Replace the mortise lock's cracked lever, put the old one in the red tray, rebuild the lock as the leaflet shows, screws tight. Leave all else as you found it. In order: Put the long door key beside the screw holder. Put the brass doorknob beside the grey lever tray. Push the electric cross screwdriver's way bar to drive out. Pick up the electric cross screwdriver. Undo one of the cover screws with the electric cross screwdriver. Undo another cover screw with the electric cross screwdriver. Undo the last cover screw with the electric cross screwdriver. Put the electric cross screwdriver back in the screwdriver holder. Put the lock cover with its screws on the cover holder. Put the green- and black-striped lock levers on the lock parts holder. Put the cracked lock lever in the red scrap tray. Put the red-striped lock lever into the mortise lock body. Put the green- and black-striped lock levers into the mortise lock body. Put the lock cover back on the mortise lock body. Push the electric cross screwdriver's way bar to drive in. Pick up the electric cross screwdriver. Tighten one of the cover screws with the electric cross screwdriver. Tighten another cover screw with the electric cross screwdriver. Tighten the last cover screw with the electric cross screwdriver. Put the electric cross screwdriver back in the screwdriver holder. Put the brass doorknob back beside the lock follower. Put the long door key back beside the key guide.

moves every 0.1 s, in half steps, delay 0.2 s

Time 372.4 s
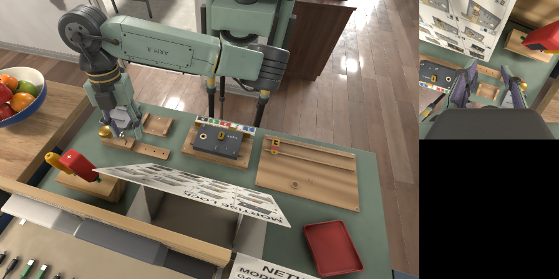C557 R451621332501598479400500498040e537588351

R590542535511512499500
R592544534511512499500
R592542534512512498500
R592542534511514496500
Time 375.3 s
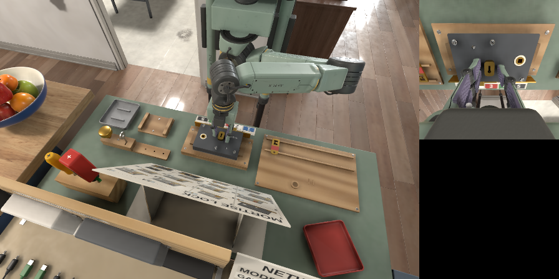C557 R510660356500600500404500528034e597614375

R500504500500500500490
R500504500500500500485
hold
hold
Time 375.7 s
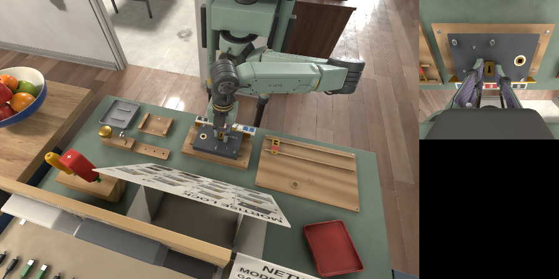C557 R510660356500600500404500528020e597614375

hold
hold
hold
hold
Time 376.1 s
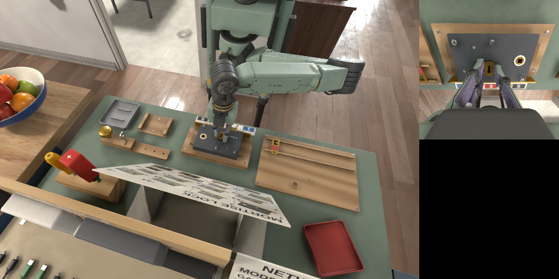C557 R510660356500600500404500528019e597614375

hold
R500496500
R500486500
R499472498
R497464499
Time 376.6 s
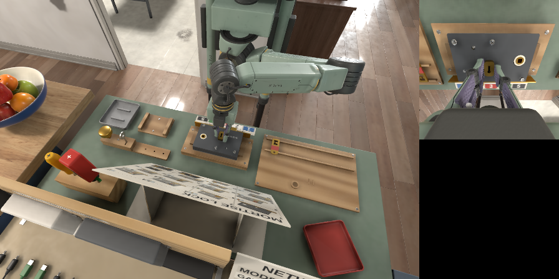C557 R510659356500600500404500528019e597614375

R487464505
R470472512
R446488523e459462470
R425500530e443458458
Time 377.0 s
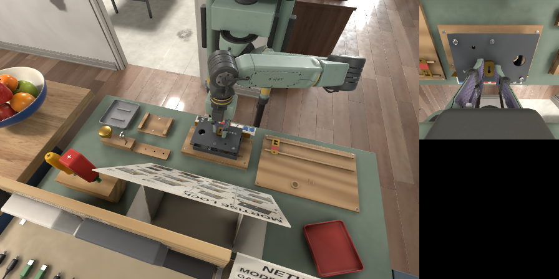C557 R508652356500600500404500528019e595611374

R412506535e428458448
R407508538e414478435
R401508540e403494428
R403506539e395506430
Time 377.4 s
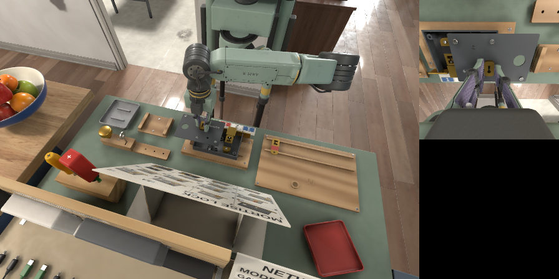C557 R489653364501600500404501528019e578601361

R401506540e387508434
R403508539e388502450
R405508538e384514454
R408508537e388512466
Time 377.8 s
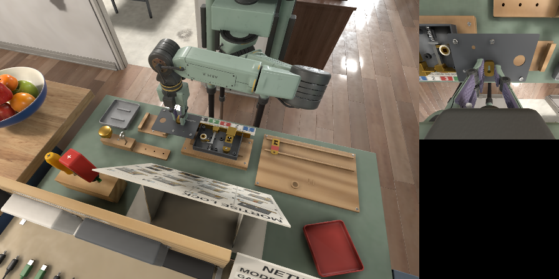C557 R470655371501600500404501528019e560602350

R423510531
R444514524
R468526513
R487538505
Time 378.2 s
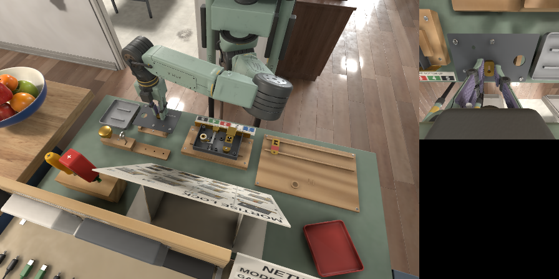C557 R452657379501600500404501528019e536602343

R496538502
R500528500
R500516500
R500506500
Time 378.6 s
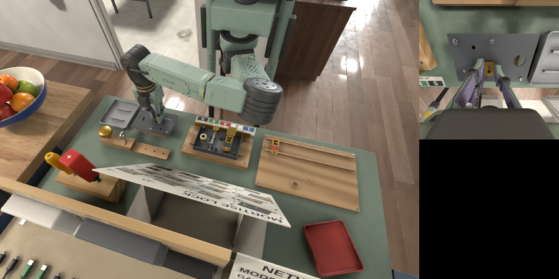C557 R449665380500600500404500528019e531605342

hold
R502500499
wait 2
R500502500500500500514
hold
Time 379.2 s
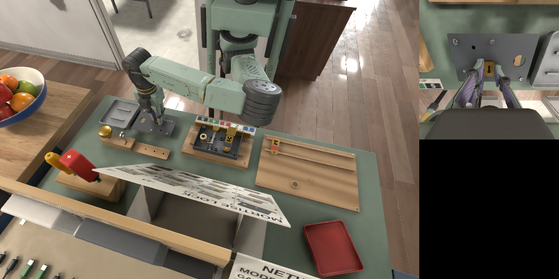C557 R449667380500600500404500528019e531606342

hold
hold
R502502499
hold
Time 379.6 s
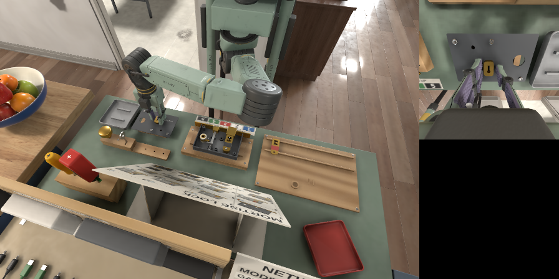C557 R449666380500600500404500528031e531606342

R502494499
R502480499
R504462498
R509448495
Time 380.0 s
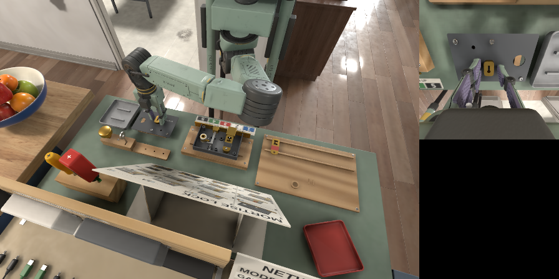C557 R449666380500600500404500528033e531605342

R526452488
R548470479
R570486469
R585494463
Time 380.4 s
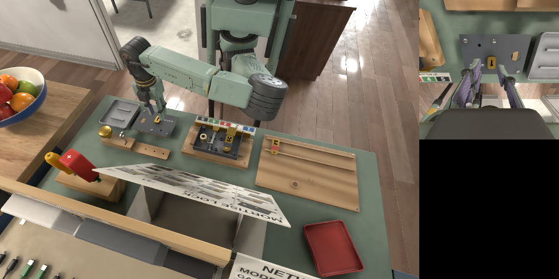C557 R452657379500600500404500528033e535602343

R593498461
R593498458
R597496456
R593496458e602510553
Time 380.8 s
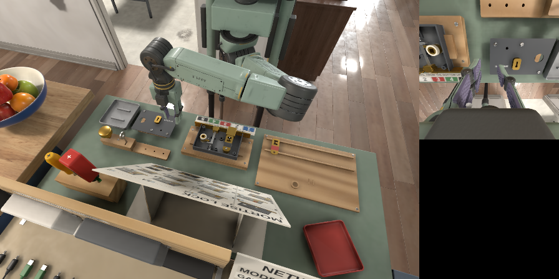C557 R472654370499600500404499528033e561610348

R595498457e601496568
R593498458e594492576
R595498457e587496580
R592496459e574492580
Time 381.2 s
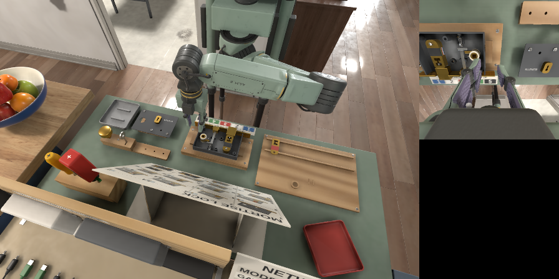C557 R490654362499600500404499528033e578612357

R583496464e557488576
R566500471e541500555
R546506479
R523516488
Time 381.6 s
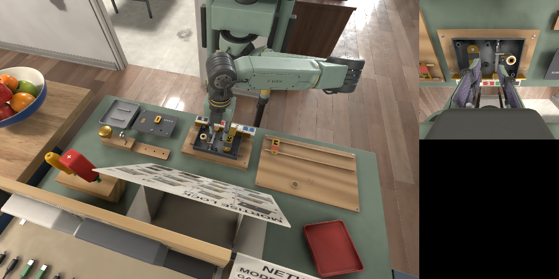C557 R509653353499600500404499528033e595611375

R509518495
R502512499
R500506500
hold
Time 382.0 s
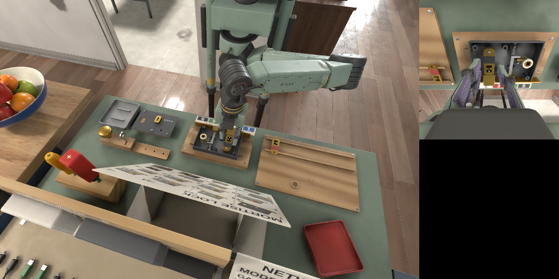C557 R516656350499600500404499528033e599614379

hold
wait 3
R499500498
hold
hold
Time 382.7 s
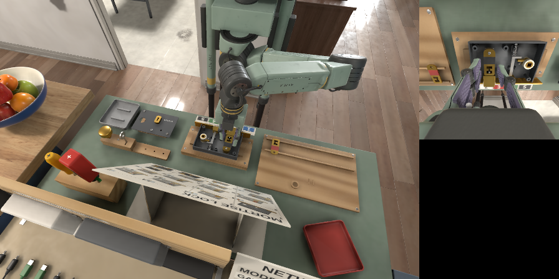C557 R516656350500600500404500528033e599614379

hold
R498512501
R498522501
R500526500
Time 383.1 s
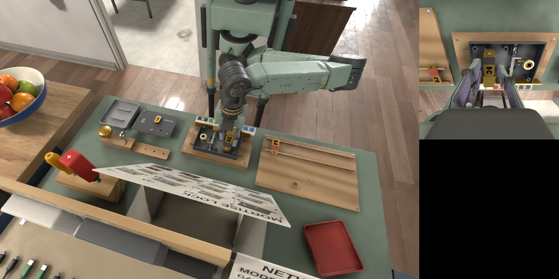C557 R516657350500600500404500528033e599615379

R502524499
R500516500
R500508500
hold
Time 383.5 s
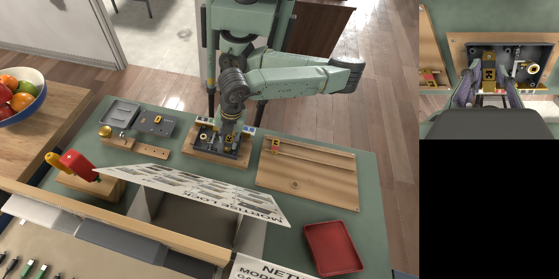C557 R516662350500600500404500528033e600617379

hold
R500500500500498500484
hold
R500500500500500500500
hold
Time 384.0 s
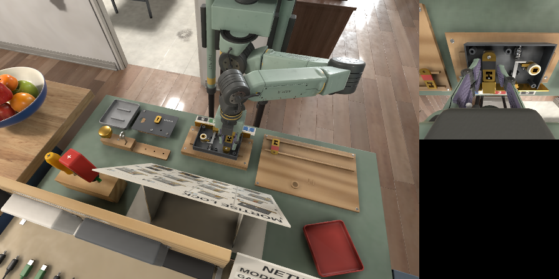C557 R516663350500600500404500527033e600617379

hold
hold
hold
R500500500500500500490
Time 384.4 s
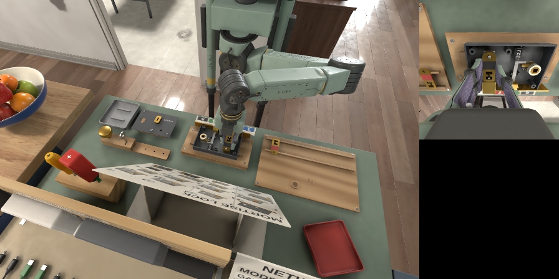C557 R516663350500600500404500527025e600617379

hold
hold
hold
hold
hold
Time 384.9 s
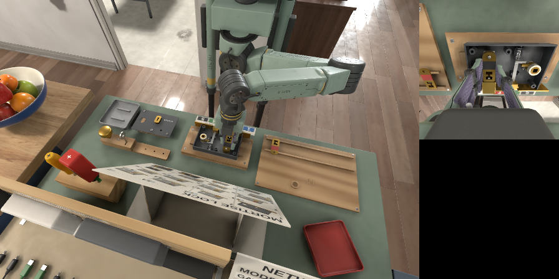C557 R516663350500600500404500527025e600617379

hold
R500490500
R500480500
R503470501
R509466500e501482511
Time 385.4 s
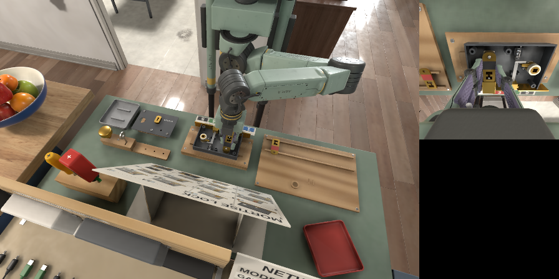C557 R516662350500600500404500527025e600617379

R527472499e512472534
R546486497500498500500e525474557
R572498495500496500500e536494574
R593506495500494500500e540494594
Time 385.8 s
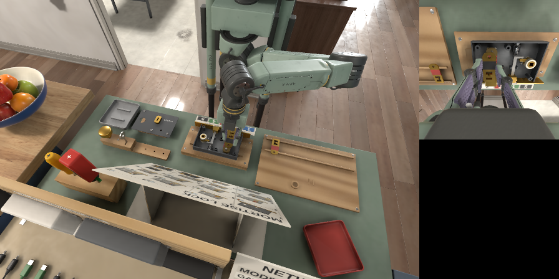C557 R518656350500600500404500527025e601613382

R602510494500494500500e538502598
R606510494499494498500
R604510493501494497500e528528576
R605510495501494497500e516498583
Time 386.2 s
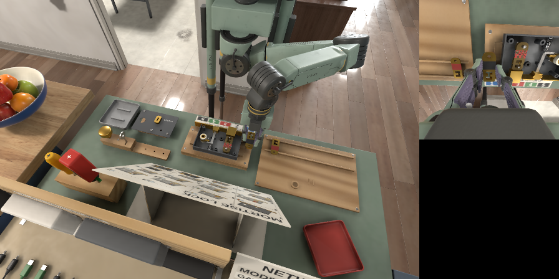C557 R540657349499600500403499523025e611614405

R603508496e511496578
R591508496499496498500e508510557
R572516495500496500500e507520537
R553526496500496500500
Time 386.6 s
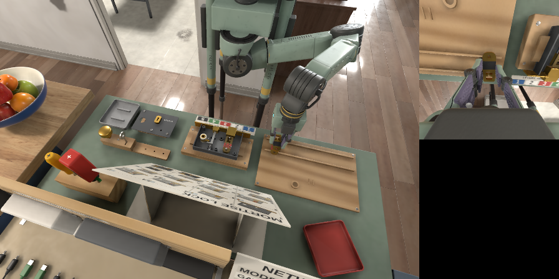C557 R560658348500600500402500520025e613615418

R526530497
R511528499
R500520500
R500510500
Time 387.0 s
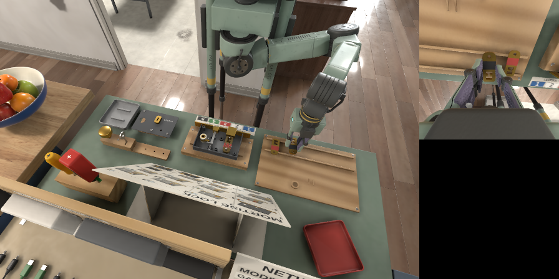C557 R572664347499600500402499517025e615620425

hold
hold
hold
R498506501
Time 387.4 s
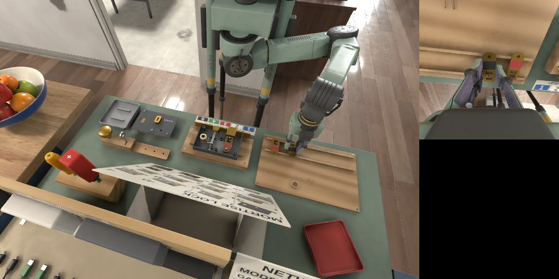C557 R572666347500600500402500517025e615621425

R498510501
R499510498
R499506498500500500510
hold
hold
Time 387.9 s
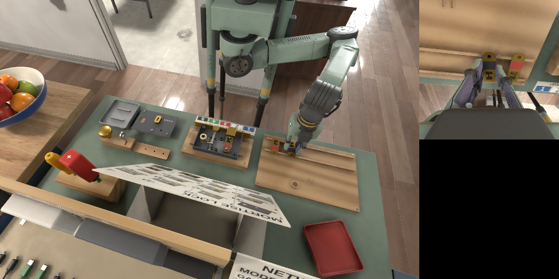C557 R572668347500600500402500517025e615622425

hold
hold
hold
R502488499
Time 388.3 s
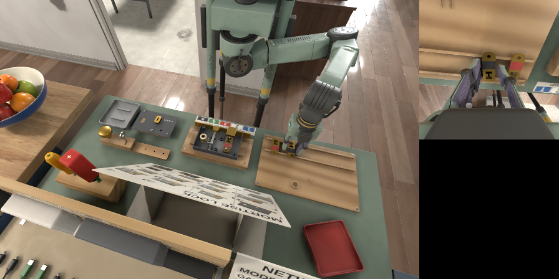C557 R572668347500600500402500517035e615622425

R500472500
R496452500
R489444501
R471454502500502500500
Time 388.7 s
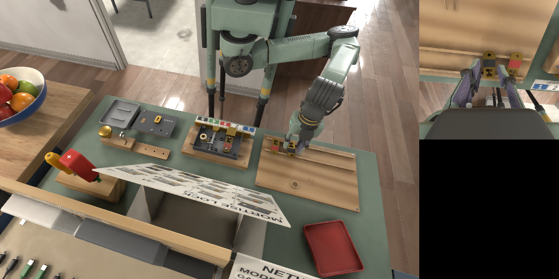C557 R571662347500600500402500517035e615619424

R449472503
R424486503500504500500e489468463
R409494504500506500500
R401498506500506500500
